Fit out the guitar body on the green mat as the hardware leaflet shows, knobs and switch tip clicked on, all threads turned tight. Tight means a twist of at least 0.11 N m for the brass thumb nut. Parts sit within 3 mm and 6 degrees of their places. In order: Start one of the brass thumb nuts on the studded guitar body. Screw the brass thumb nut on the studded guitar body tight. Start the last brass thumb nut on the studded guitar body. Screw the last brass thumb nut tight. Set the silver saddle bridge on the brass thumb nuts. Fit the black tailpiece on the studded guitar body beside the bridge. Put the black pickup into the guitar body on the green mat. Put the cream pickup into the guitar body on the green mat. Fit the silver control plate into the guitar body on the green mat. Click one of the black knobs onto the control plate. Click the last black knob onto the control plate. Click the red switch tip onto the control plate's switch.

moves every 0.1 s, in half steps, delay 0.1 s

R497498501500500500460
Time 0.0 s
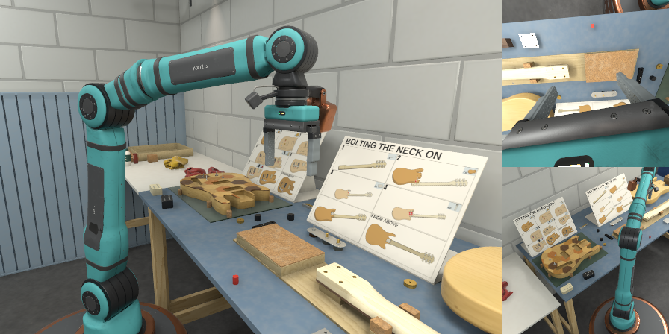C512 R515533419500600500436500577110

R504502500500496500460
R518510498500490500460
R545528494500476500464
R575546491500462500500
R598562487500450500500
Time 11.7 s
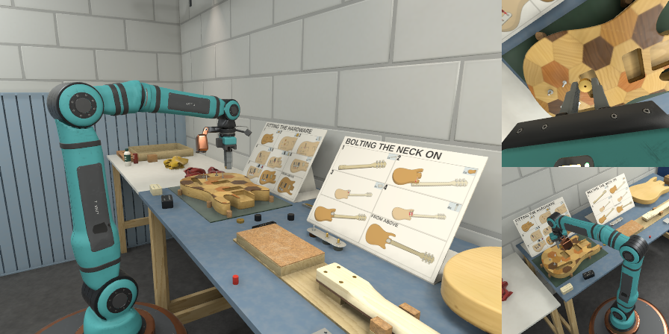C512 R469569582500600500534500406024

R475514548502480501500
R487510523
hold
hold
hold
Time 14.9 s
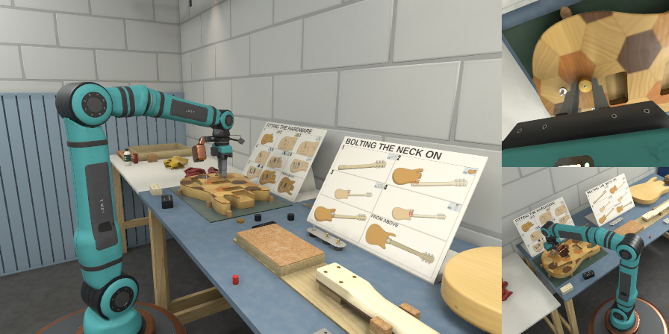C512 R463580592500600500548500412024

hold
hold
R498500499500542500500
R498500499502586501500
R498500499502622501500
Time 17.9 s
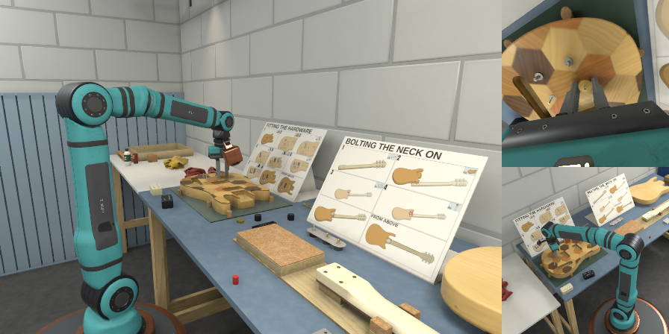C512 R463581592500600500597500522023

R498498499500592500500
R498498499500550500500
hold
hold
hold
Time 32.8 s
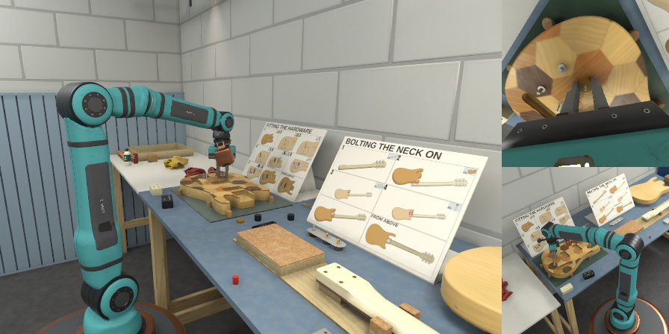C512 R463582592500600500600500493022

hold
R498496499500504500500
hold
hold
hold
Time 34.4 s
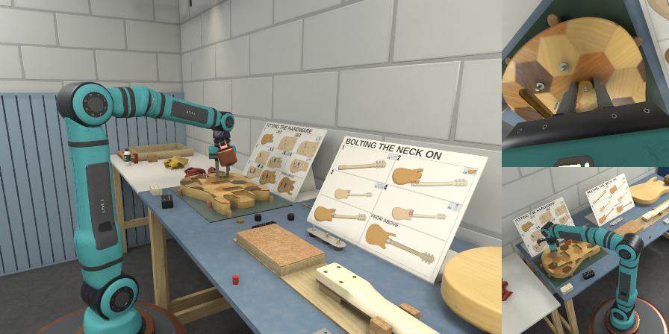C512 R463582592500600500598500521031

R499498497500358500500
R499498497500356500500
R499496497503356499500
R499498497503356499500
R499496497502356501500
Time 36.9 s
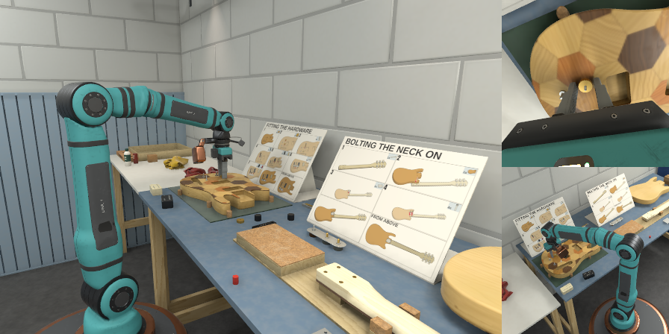C512 R463582592500600500546500411031

hold
hold
R498498499500500500469
hold
hold
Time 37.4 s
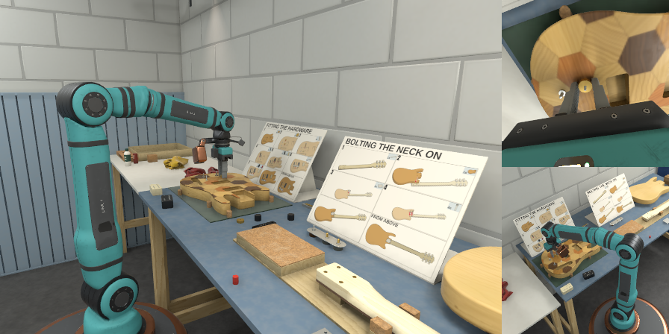C512 R463581592500600500548500412022

hold
R499498497500524500500
R499498497500566500500
R499498497500604500500
R498498499500626500500
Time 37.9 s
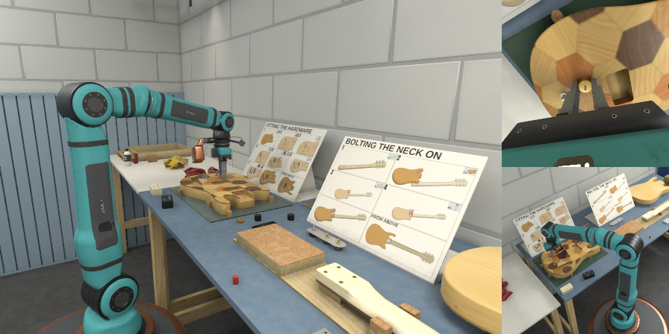C512 R464581592500600500529500404022

R498498499500632500500
R498498499500636500500
R498498499500636500500
R498498499500636500500
R498498499500636500500
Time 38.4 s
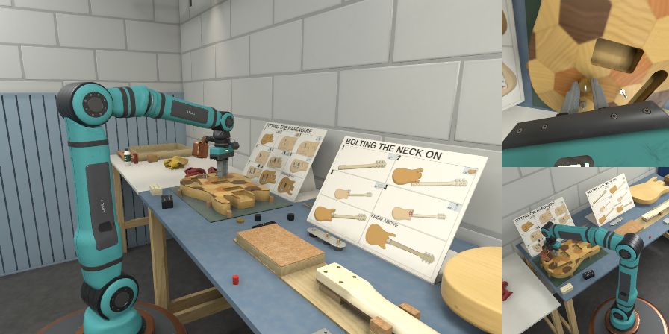C512 R463581592500600500438500421022

R498498499500636500500
R498498499500636500500
R498498499500636500500
R498498499500636500500
R498498499500636500500
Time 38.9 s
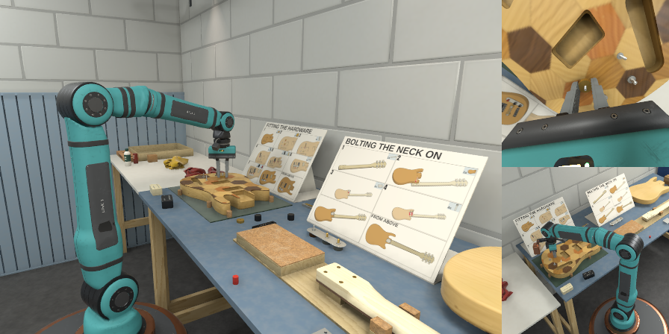C512 R463581592500600500400500508022

R498498499500634500500
R498498499500634500500
R498498499500636500500
R498498499500636500500
R498498499500636500500
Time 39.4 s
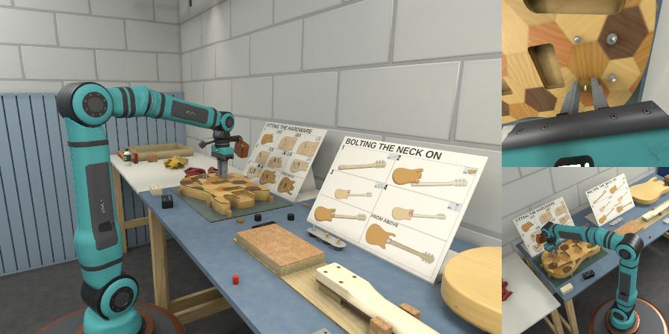C512 R463581592500600500451500587022

R498498499500636500500
R498498499500636500500
R498498499500636500500
R499498497500636500500
R499498497500636500500
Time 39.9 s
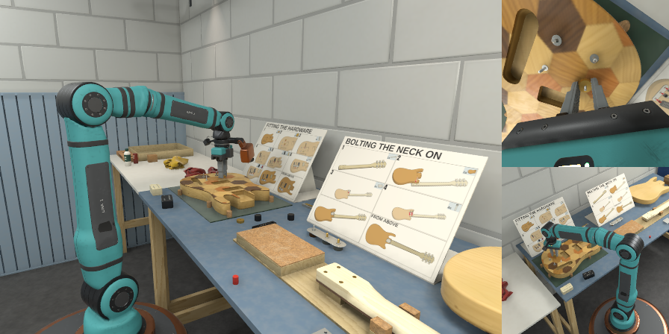C512 R463581592500600500545500589022

R499498497500636500500
R499498497500636500500
R499498497500636500500
R499498497500636500500
R499498497500612500500
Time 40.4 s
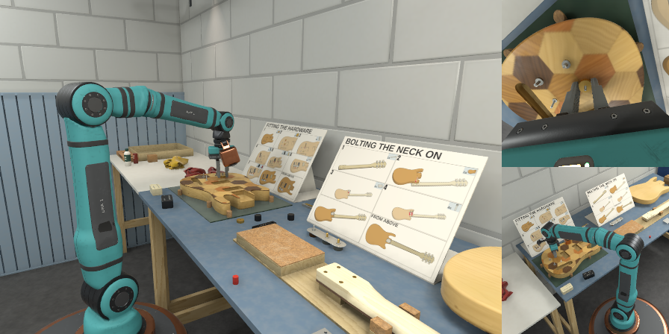C512 R463582592500600500599500512022

R499498497500570500500
hold
hold
hold
hold
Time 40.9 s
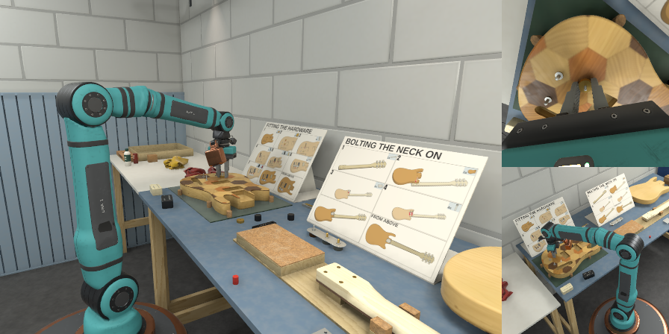C512 R463582592500600500596500471022

R499498497500500500510
R499498497500500500509
hold
hold
R498498499500498500500
R498498499500488500500
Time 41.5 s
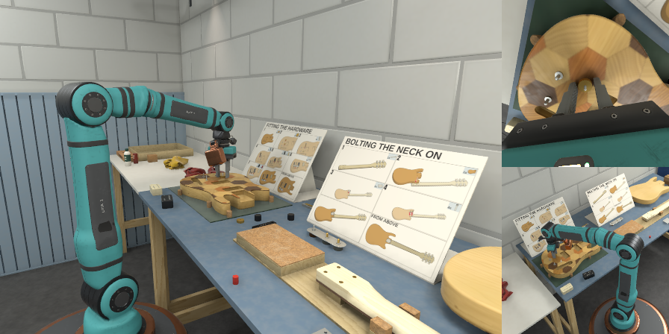C512 R463582592500600500596500471031

R498498499500472500500
R500498500500434500500
R501498498500398500500
R499498497500370500500
R499498497500360500500
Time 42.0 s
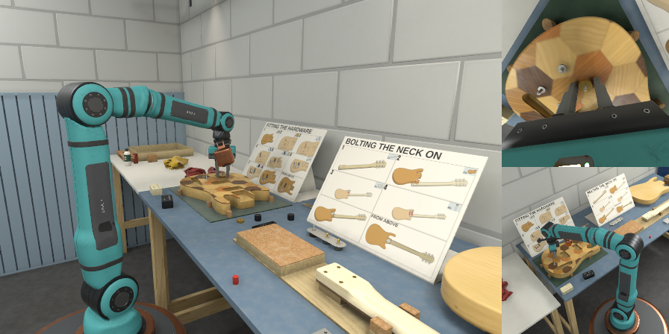C512 R464582592500600500599500511031

R498498499500356500500
R498498499500356500500
R498498499500356500500
R499496497501356498500
R499496497503358499500
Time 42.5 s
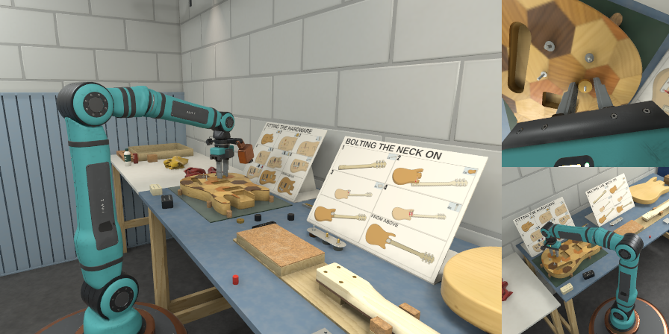C512 R463582592500600499541501591031

R499498497502358501500
R499498497500358500500
R501498498500356500500
R498498499500356500500
R499498497502356501500
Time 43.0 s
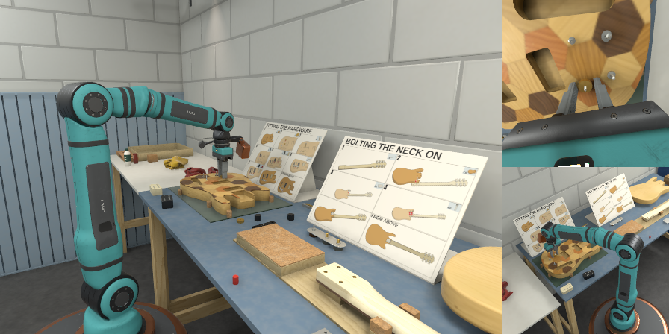C512 R463582592500600500443500582031

R498498499502356501500
R501498498502356501500
R501498498500356500500
R499498497500356500500
R498498499500358500500
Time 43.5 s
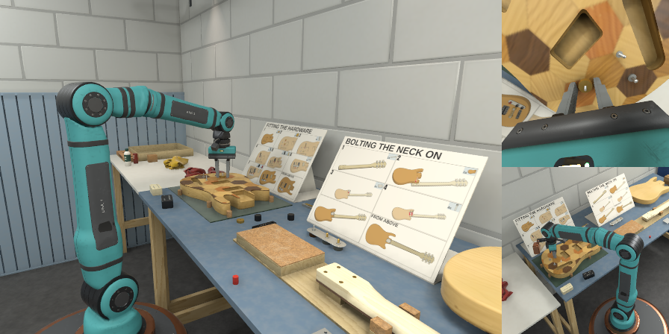C512 R464582592500600500400500492031

R498498499500358500500
R498498499500358500500
R499498497500356500500
R499498497500356500500
R501498498500356500500
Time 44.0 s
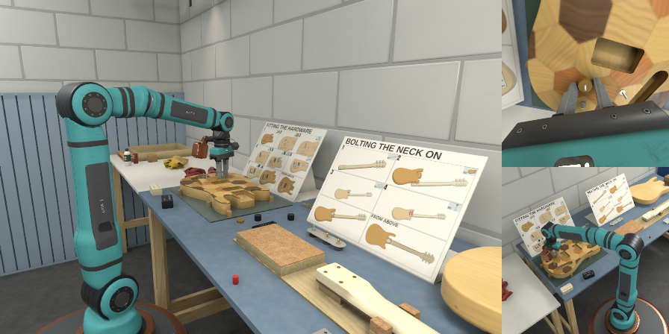C512 R463582592500600500456500410031

R500498500500356500500
R500498500498364499500
R499498497498402499500
hold
R499496497500482500500
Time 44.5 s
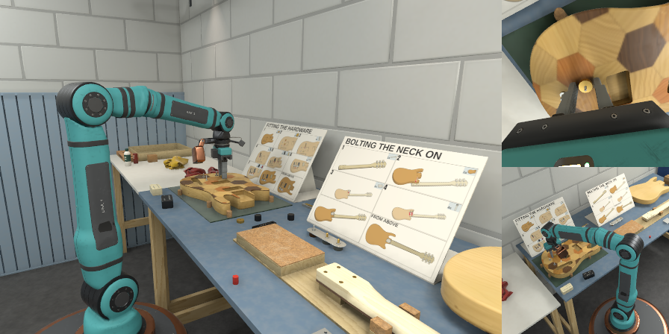C512 R463582592500600500544500410031

hold
hold
R498498499500500500469
hold
hold
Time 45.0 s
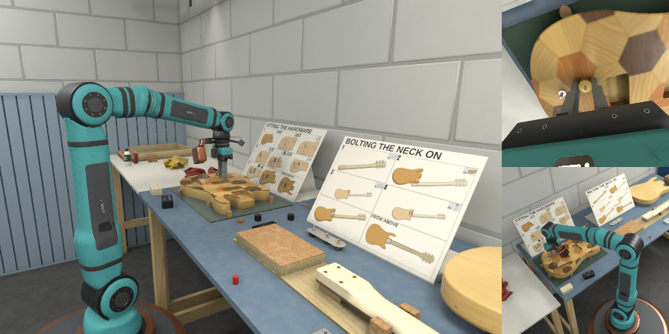C512 R463582592500600500548500412022

hold
R498498499500508500500
R498498499500544500500
R498498499500584500500
R498498499500616500500
R498498499500628500500
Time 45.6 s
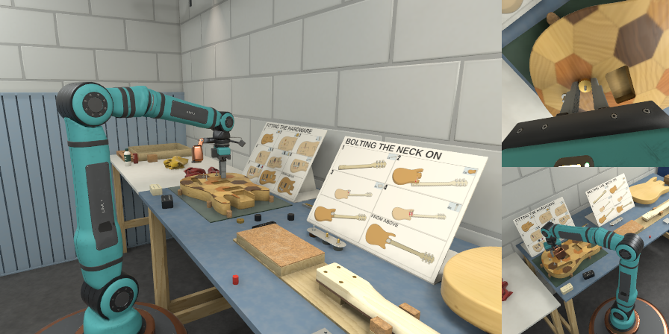C512 R463582592500600500521500402022

R499498497500632500500
R499498497500632500500
R499498497500634500500
R498498499500634500500
R498498499500634500500
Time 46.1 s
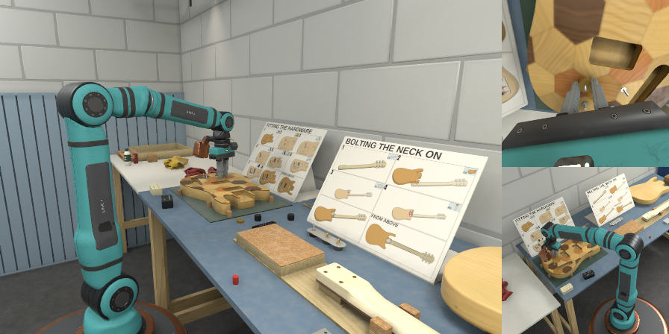C512 R463582592500600500433500426022

R498498499500632500500
R498498499500632500500
R498498499500632500500
R499498497500634500500
R499498497500634500500
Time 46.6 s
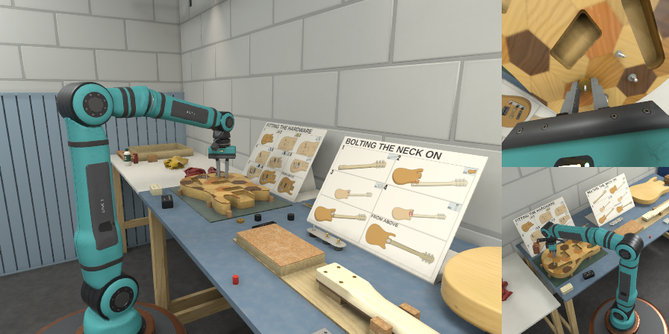C512 R463582592500600500401500513022

R499498497500634500500
R498498499500632500500
R498498499500632500500
R498498499500630500500
R498498499500616500500
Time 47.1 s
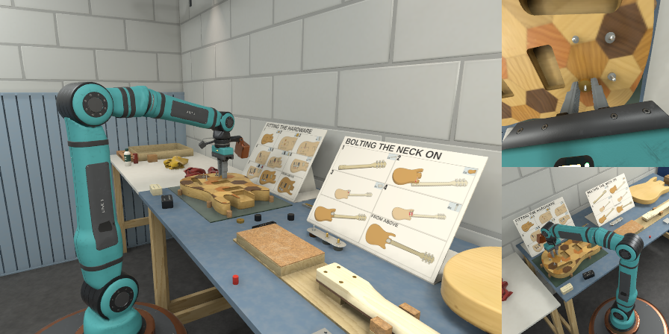C512 R463582592500600500454500589022

R498498499500596500500
R498498499500572500500
R498498499500552500500
R498498499500532500500
hold
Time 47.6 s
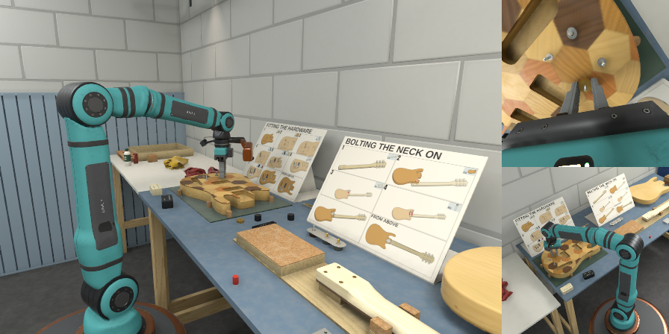C512 R463582592500600500510500599023

hold
hold
hold
R499498497500502500510
hold
hold
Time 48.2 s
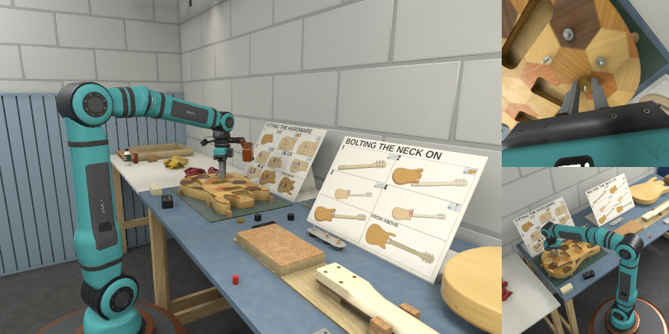C512 R463582592500600500514500599026

hold
hold
hold
R500480500
R500462500
R498442499
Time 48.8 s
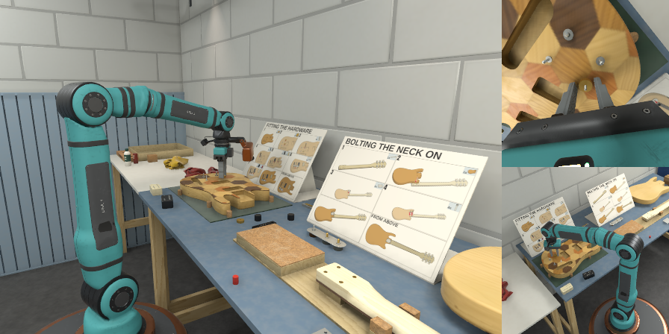C512 R463580592500600500515500599033

R499432497
R500434494
R503440482500496500500
R511452451500488500500
R518462415500480500500
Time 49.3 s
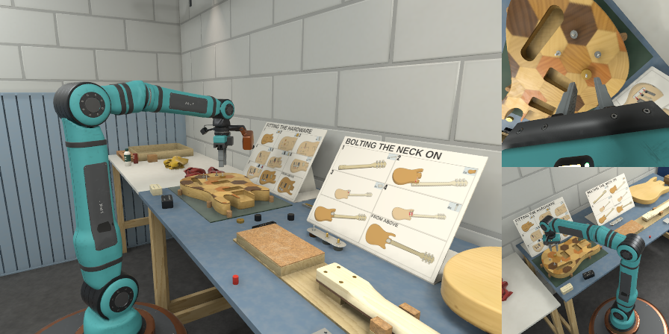C512 R464568591500600500514500599033

R526474384500474500500
R531482366500470500500
R533488360500468500500
R534490359498466499500
R534494359499466497500
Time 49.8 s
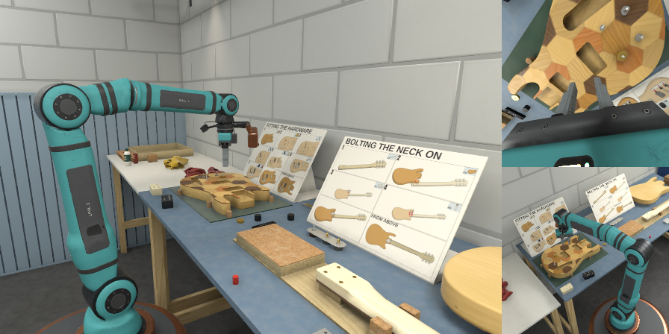C512 R470564567499600501495499600033

R535496357499466497507
R535498357498466499500
R535498357498466499500
R535502357498466499500
R535504357498466499500
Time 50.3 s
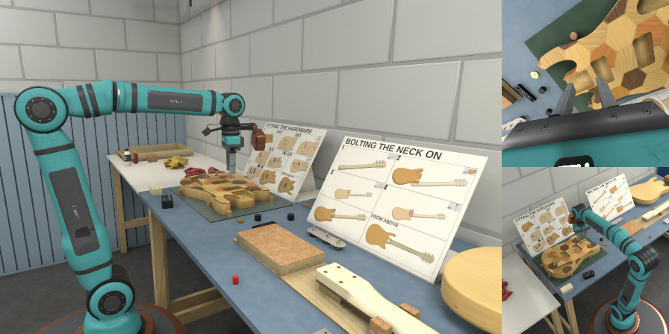C512 R477563537500600500470499595040

R534512359498466499500
R532524362498466499500
R531548372498468499500
R526570385498472499500
R521592414498480499500
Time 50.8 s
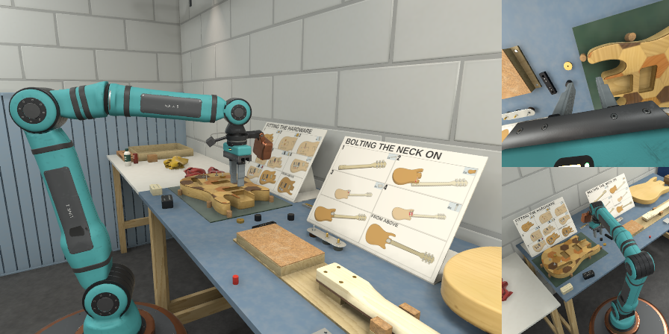C512 R483568509499600501448499586040

R512602442498486499500
R505590470
R501564487
R500534496
hold
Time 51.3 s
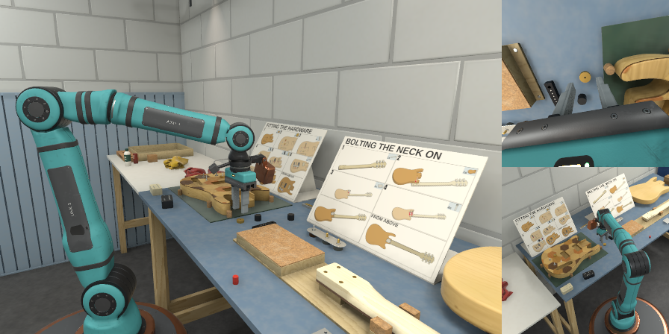C512 R486586500499600500442500581040

hold
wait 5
R496498500
hold
hold
R498498499
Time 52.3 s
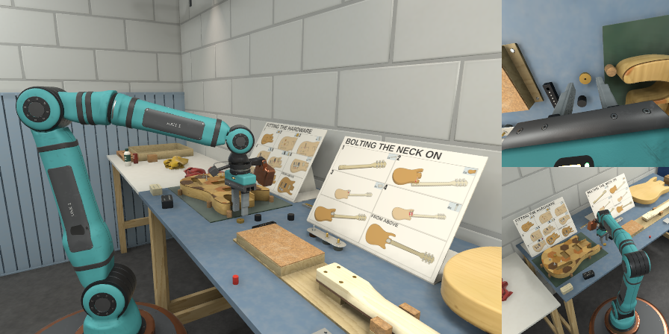C512 R485587500500600500442500581040

hold
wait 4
R498514499
R500530500
R500542500
R501540498
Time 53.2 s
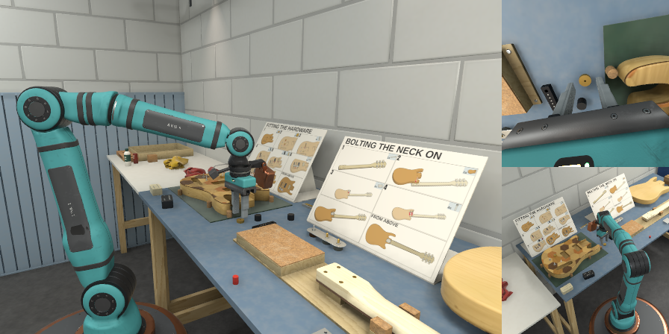C512 R485590500500600500442500581040

R498526499
hold
R498502499
hold
R498498499501500498460
hold
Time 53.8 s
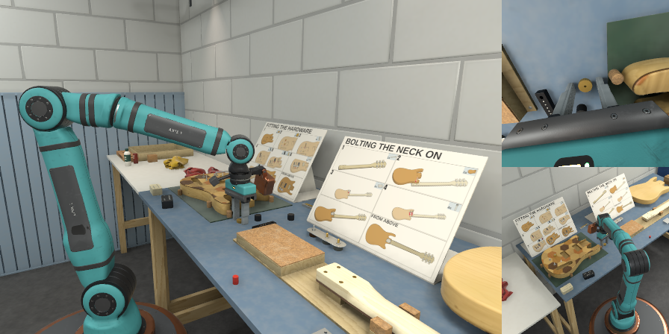C512 R486595500500600500442500581040

hold
R498498499500500500500
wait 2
R498478499
R498458499500498500500
R497438501500490500500
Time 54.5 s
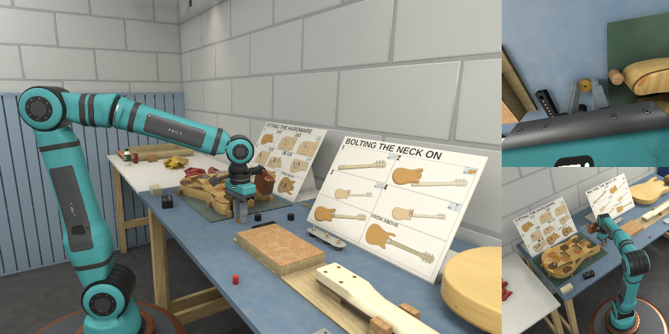C512 R486594500500600500442500581023

R496432505500480500500
R488438521500462500500
R478450541500446500500
R470460561500430500500
R462468575500420500500
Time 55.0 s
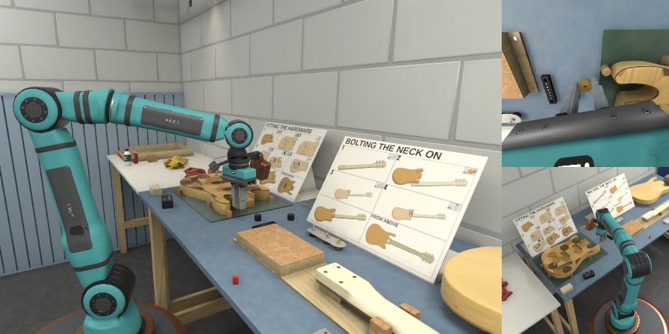C512 R484582503500600500428500569023

R459472583502414501500
R458474586502412501500
R458476586502412501500
R457478588502412501500
R457480588502412501500
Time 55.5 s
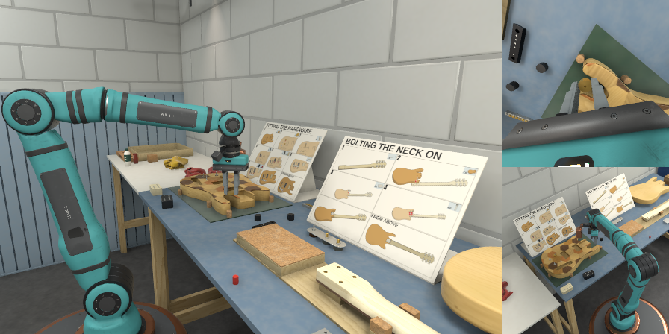C512 R477576519501600500401501516023

R457482588501410503500
R458484586499410502500
R458484586499410502500
R458486586502412501500
R458486586502412501500
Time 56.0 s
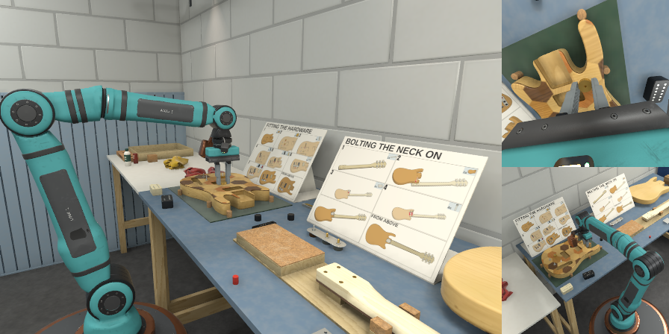C512 R468573538500600499412500453023

R458488586502412501500
R458488585502410501500
R458490585502410501500
R458490585502410501500
R458492585500412500500
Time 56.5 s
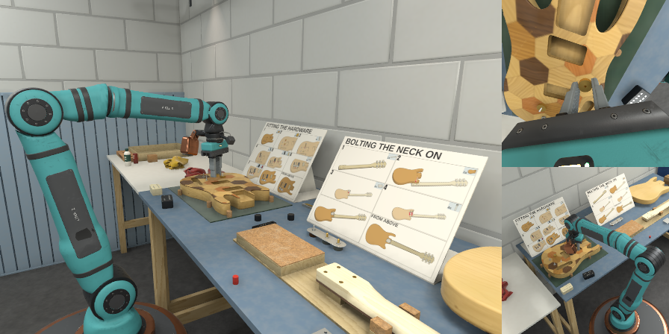C512 R460571556500600500457500409023

R458492585500412500500
R459496583499412502500
R460498581499414502500
R465502574500422500500
R469504563502434501500
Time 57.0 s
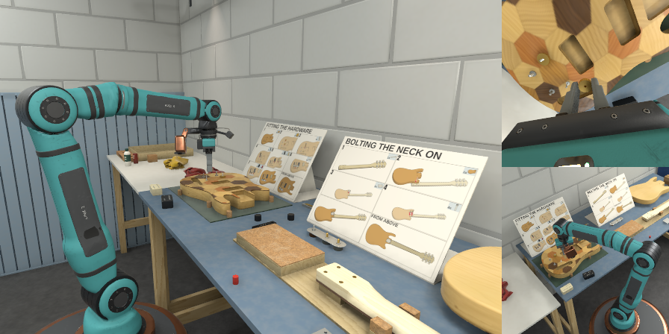C512 R452570573500600499520499402023

R477510543502452501500
R485514526502470501500
R493512512500484500500
hold
R497500501500498500500
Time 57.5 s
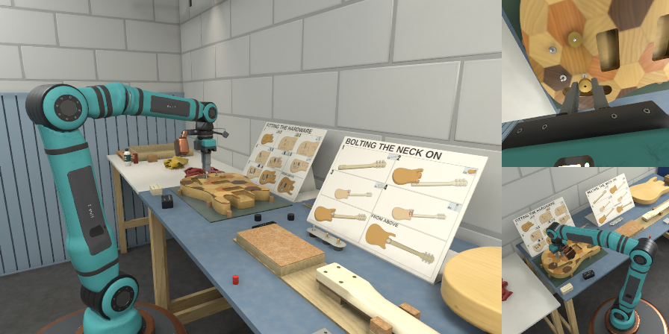C512 R448572583500600500552500414023

hold
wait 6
R500496496
hold
hold
hold
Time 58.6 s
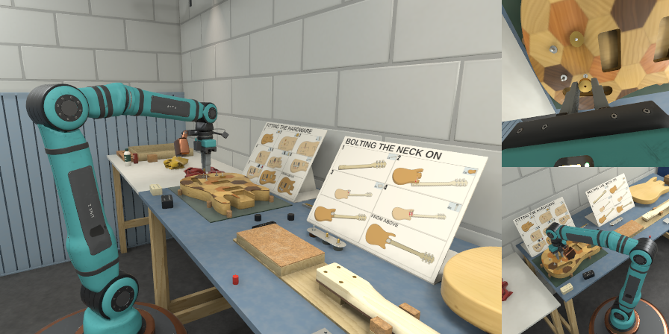C512 R448572583500600500553500415023

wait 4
R498502499
R498506499
R499510497
R499512497
R499512497
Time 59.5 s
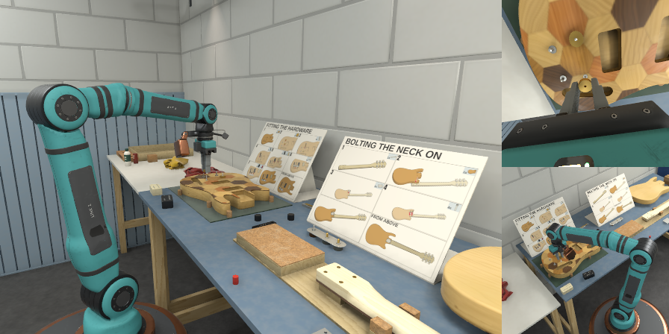C512 R447573583500600500553500415023

R498512499
R498512499
R499512497
R499512497
R499512497
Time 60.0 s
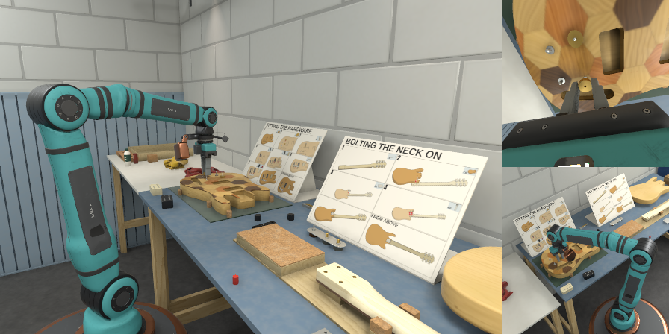C512 R447576583500600500553500415023

R498514499
R498514499
R498512499
R499512497
R499512497
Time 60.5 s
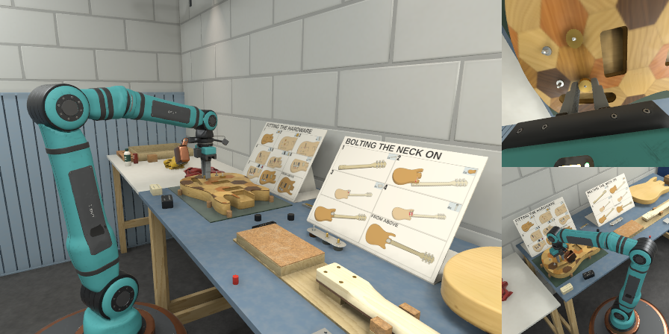C512 R447580583500600500553500415023

hold
hold
hold
R498500499500544500500
R498500499500588500500
